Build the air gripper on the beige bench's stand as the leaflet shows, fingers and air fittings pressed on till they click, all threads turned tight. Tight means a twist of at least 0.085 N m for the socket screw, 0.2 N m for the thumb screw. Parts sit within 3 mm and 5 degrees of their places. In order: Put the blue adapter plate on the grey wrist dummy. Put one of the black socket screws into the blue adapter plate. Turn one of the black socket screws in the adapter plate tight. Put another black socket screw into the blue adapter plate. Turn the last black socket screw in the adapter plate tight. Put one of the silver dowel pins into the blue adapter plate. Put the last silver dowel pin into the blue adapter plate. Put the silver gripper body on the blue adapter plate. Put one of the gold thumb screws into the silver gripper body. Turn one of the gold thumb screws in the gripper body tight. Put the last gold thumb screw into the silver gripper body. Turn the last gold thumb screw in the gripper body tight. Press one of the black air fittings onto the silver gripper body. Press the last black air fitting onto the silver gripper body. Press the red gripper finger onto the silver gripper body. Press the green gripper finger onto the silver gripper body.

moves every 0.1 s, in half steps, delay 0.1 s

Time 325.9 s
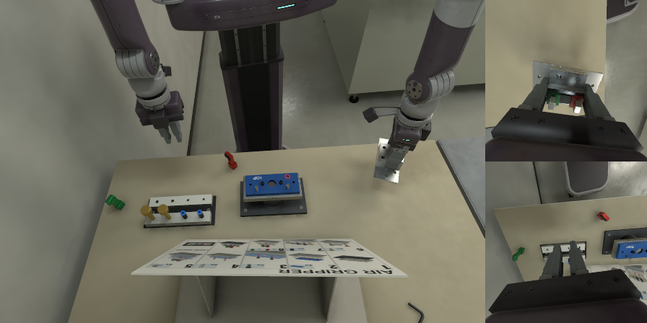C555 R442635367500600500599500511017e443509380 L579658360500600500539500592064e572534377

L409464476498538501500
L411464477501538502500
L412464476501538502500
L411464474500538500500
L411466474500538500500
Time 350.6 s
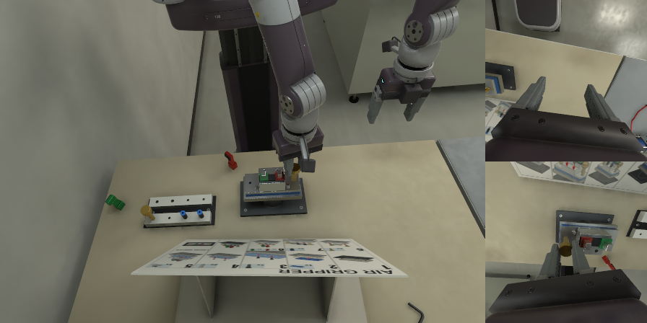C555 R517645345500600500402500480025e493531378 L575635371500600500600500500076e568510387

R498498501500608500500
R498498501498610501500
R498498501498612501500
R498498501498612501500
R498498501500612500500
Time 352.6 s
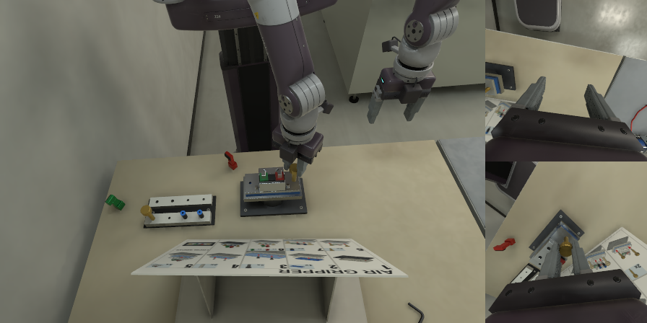C555 R517645345500600500574500433025e492532378 L575635371500600500600500500076e568510387

R497498500500612500500
R497498500500612500500
R497498500500612500500
R496498501500608500500
R496498501501592502500
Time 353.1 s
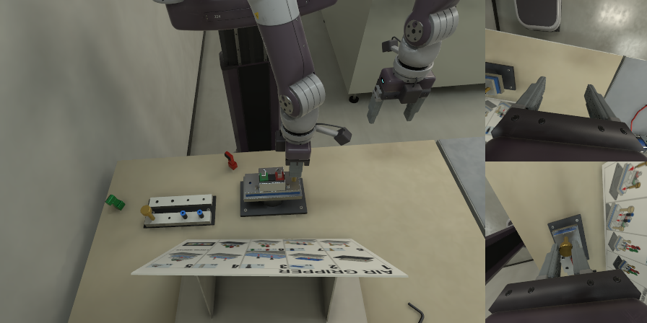C555 R517645345500600500481500402025e492532378 L575635371500600500600500500076e568510387

R497498503501570502510
R497498503500540500507
R497498503500514500500
hold
hold
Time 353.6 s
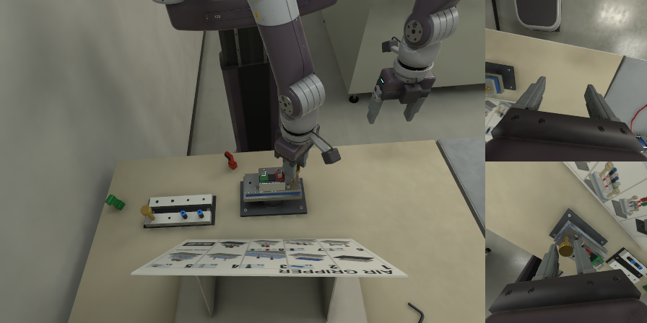C555 R517645345500600500434500425032e492532378 L575635371500600500600500500076e568510387

hold
R497500503500474500500
R497500503500444500500
R498498501500416500500
R498498501500398500500
R498498501500390500500
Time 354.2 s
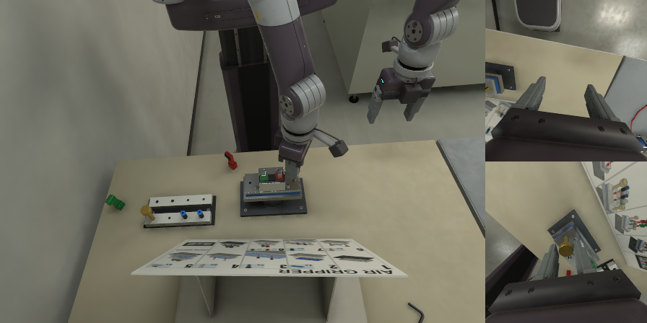C555 R517645345500600500465500406032e493532378 L575635371500600500600500500076e568510387

R497498503502390499500
R497496503502388499500
R496498501502388499500
R498498501499388498500
R498498501499390498500
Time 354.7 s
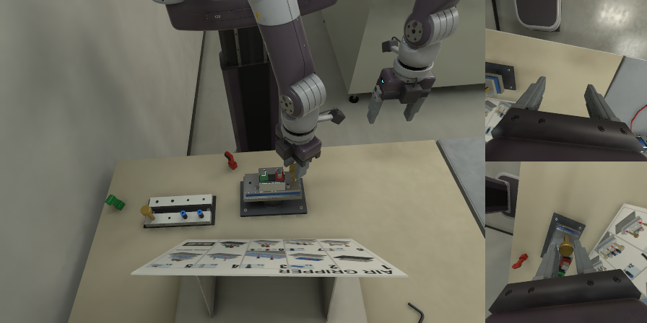C555 R517645345500600500562501421032e493532378 L575635371500600500600500500076e568510387

R498498501500390500500
R497498503500388500500
R498498501502388499500
R498498501500388500500
R497498503500388500500
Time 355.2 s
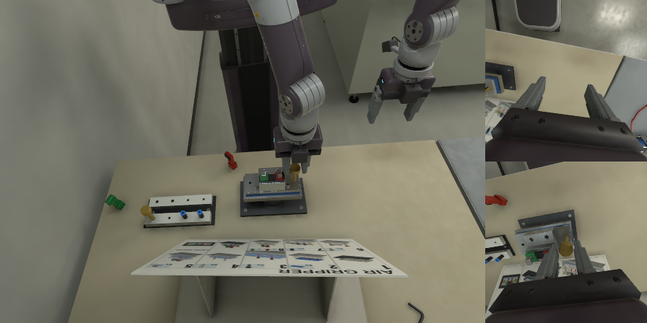C555 R517645345500600500599500512032e492532378 L575635371500600500600500500076e568510387

R497498503500390500500
R498498501500390500500
R498498501500388500500
R497498503500388500500
R497498503500388500500
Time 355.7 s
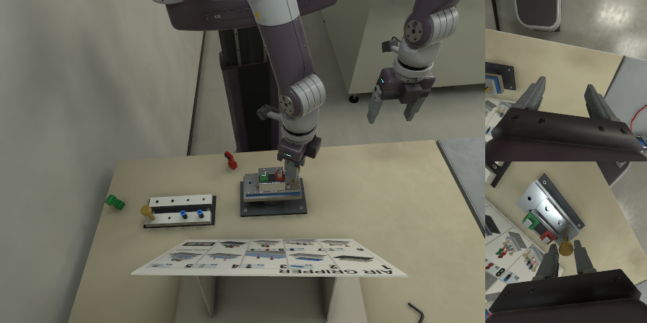C555 R517645345500600500541500591032e492532378 L575635371500600500600500500076e568510387

R498498501500388500500
R498498501500388500500
R497498503500390500500
R497498503502390499500
R497498503502388499500
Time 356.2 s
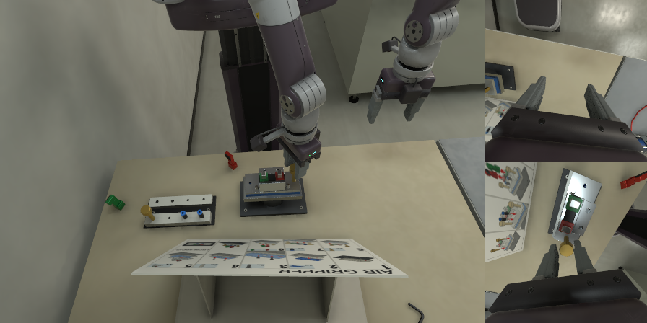C555 R517645345500600500443500582032e493532379 L575635371500600500600500500076e568510387

R498498501499388498500
R498498501499388498500
R497498503500392500500
R497498503500408500500
R497498503500430500500
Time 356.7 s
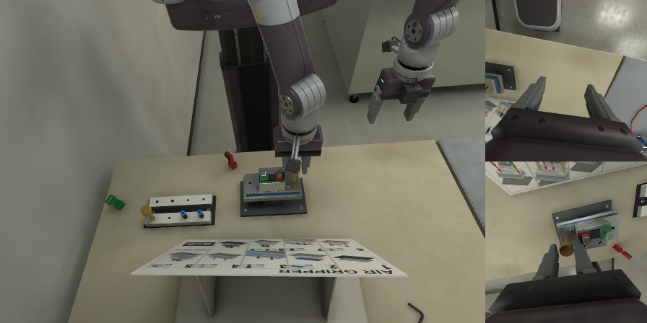C555 R517645345500600500400500494032e492532379 L575635371500600500600500500076e568510387

R498498501500462500500
hold
hold
R497498503500500500468
hold
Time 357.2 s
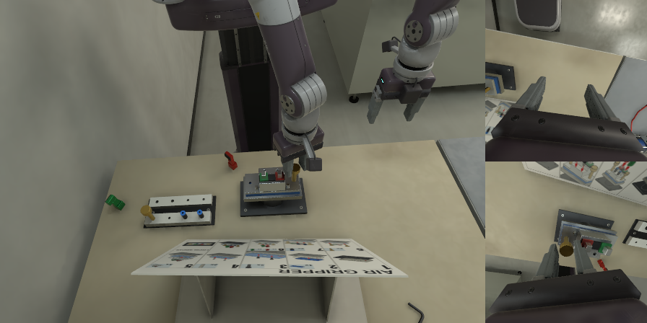C555 R517645345499600500408500462032e493532379 L575635371500600500600500500076e568510387

hold
hold
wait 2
R497498503499526498500
R497498503499556498500
R498498501500582500500e502498493 Le498502501
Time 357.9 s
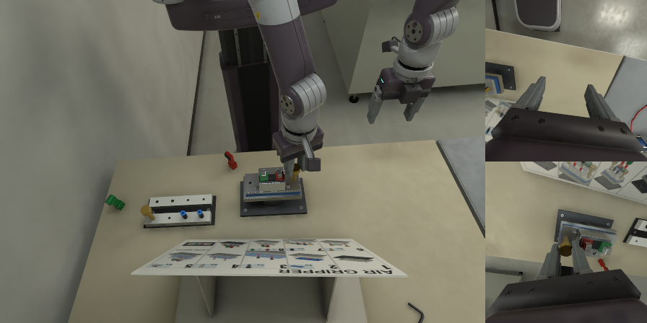C555 R517645345500600500405500468025e492532379 L575635371500600500600500500076e568510387

R498498501500600500500
R498498501500610500500
R498498501500612500500
R498498501500612500500
R498498501500610500500
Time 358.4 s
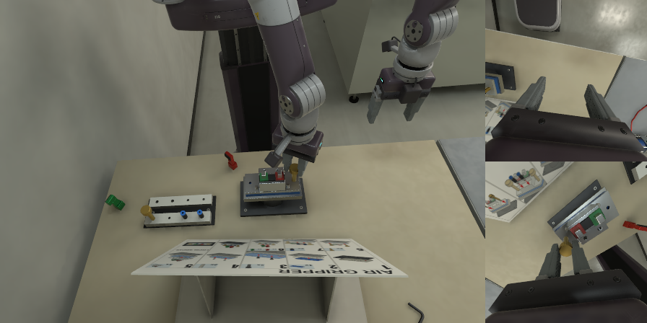C555 R517645345500600500416500555025e493532378 L575635371500600500600500500076e568510388

R498498501498610501500
R498498501498612501500
R498498501500612500500
R498498501500612500500
R498498501500612500500
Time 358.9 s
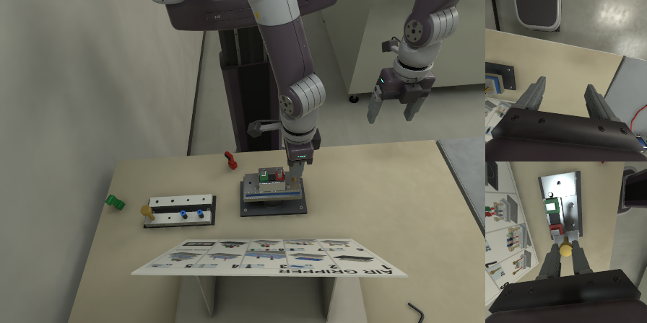C555 R517645345500600500503500600025e493532378 L575635371500600500600500500076e568510388

R498498501500612500500
R500498500498612501500
R500498500498612501500
R500498500498612501500
R497498500498610501500
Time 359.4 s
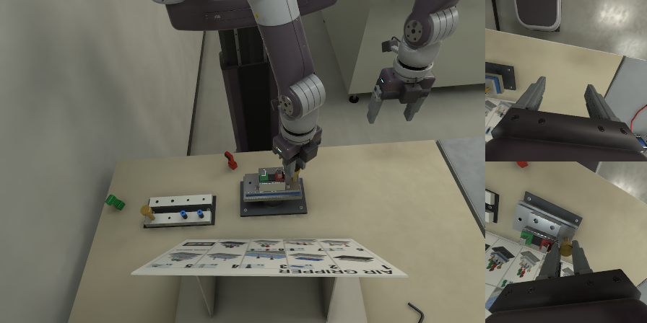C555 R517645345500600501588500548025e493532378 L575635371500600500600500500076e568510388

R497498500498610501500
R497498500498612501500
R497498500498612501500
R497498500498612501500
R497498500498612501500
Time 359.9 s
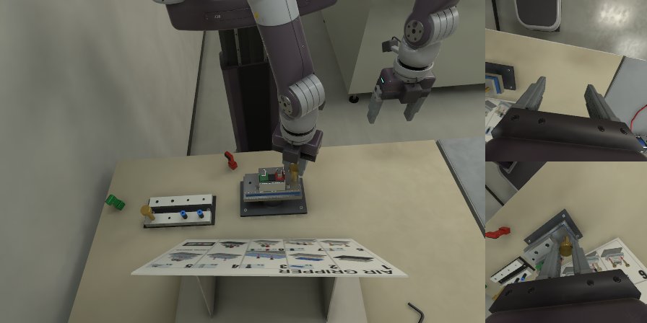C555 R517645345501600500587500450025e492532378 L575635371500600500600500500076e568510388

R497498500500610503500
R497498500500610503500
R497498500500612500500
R497498500500612500500
R497498500500608500500
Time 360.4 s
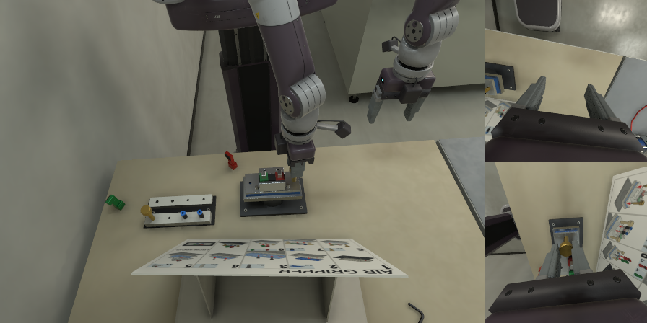C555 R517645345500600500502500400025e493532378 L575635371500600500600500500076e568510388

R496498501500592500500
R497498503500570500510
R497498503500538500507
R497498503
hold
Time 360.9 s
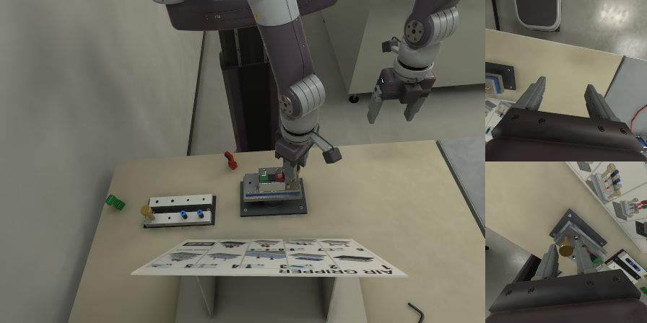C555 R517645345500600500435500424032e492532378 L575635371500600500600500500076e568510388

R497498503500500500500
hold
hold
R498498501500474500500
R498498501500446500500
R497498503500418500500
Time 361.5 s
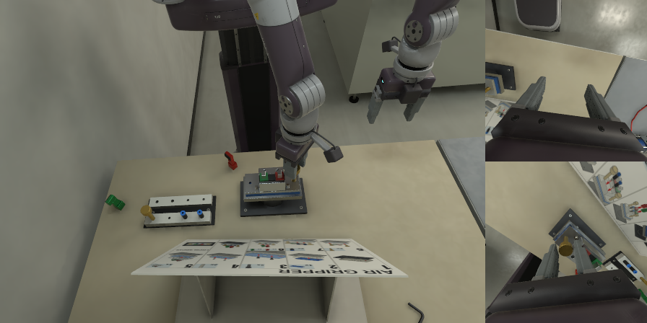C555 R517645345500600500444500417032e492532378 L575635371500600500600500500076e568510388

R497498503500400500500
R498498501500390500500
R498498501500388500500
R497498503502388499500
R497498503502390499500
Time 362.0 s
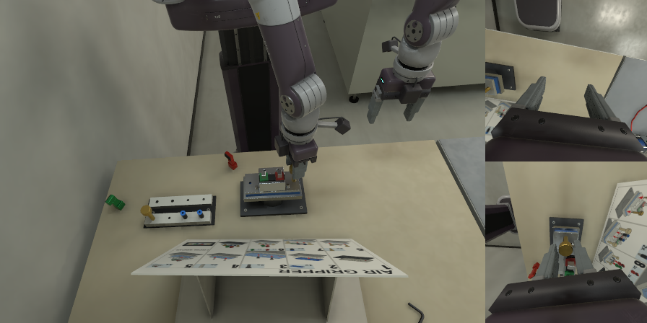C555 R517645345499600500534500406032e493532378 L575635371500600500600500500076e568510388

R497498503502390499500
R498498501499388498500
R498498501499388498500
R498498501500388500500
R498498501500388500500
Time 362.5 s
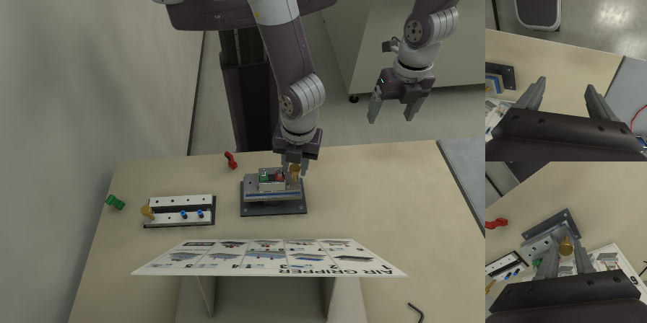C555 R517645345500600500598500481032e492532378 L575635371500600500600500500076e568510388

R497498503500388500500
R497498503500390500500
R498498501500390500500
R498498501500388500500
R498498501500388500500
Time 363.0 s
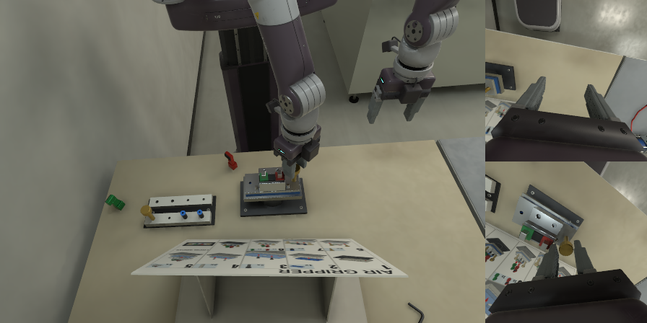C555 R517645345500600500567500574032e493532378 L575635371500600500600500500076e568510388

R497498503500390500500
R497498503500390500500
R498498501500388500500
R498498501500388500500
R498498501500388500500
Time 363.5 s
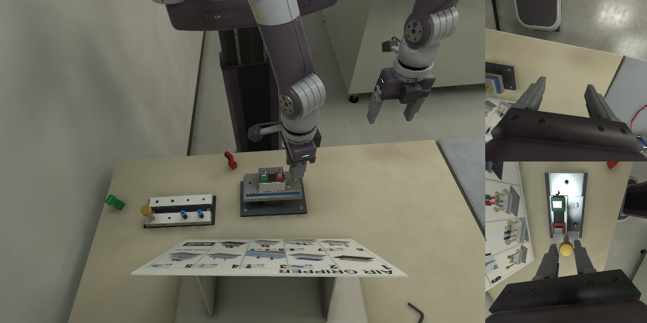C555 R517645345500600500470500596032e493532378 L575635371500600500600500500076e568510388

R497496503500390500500
R497498503502390499500
R497498503502388499500
R497498500500388500500
R498498501499392498500
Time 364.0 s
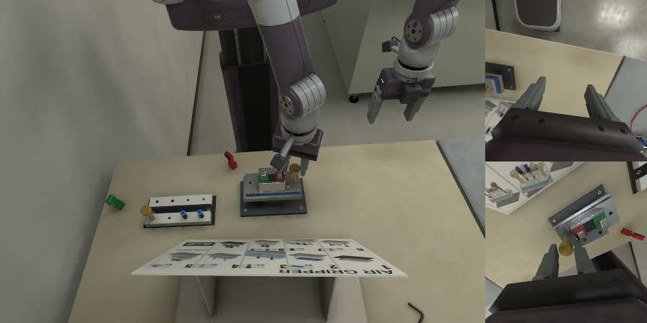C555 R517645345500600501403500524032e492532378 L575635371500600500600500500076e568510388

R498498501499410498500
R497498503500432500500
R497498503500462500500
hold
R498498501500498500500
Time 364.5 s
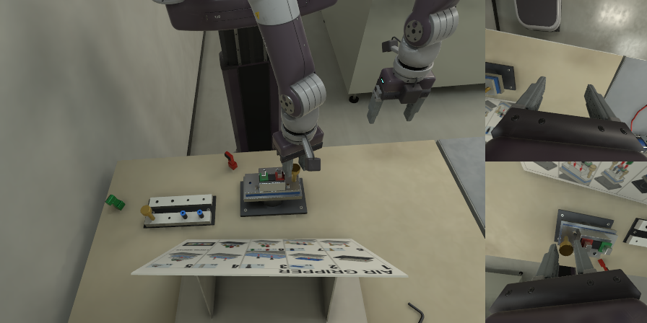C555 R517645345500600500407500463032e492532379 L575635371500600500600500500076e568510388

R498498501500500500468
hold
hold
hold
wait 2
R497498503500526500500
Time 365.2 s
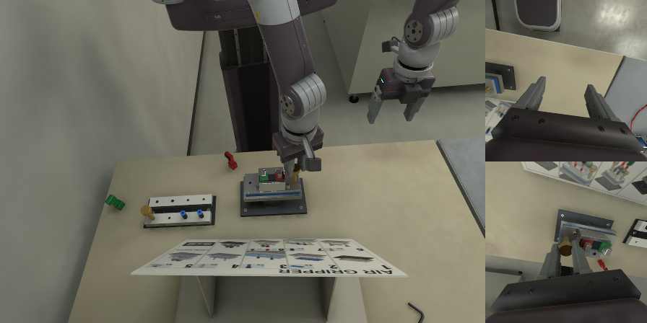C555 R517645345500600500407500463025e493532379 L575635371500600500600500500076e568510388

R497498503500554500500
R497498503500582500500
R497498503500600500500
R497498503500610500500
R498498501500612500500
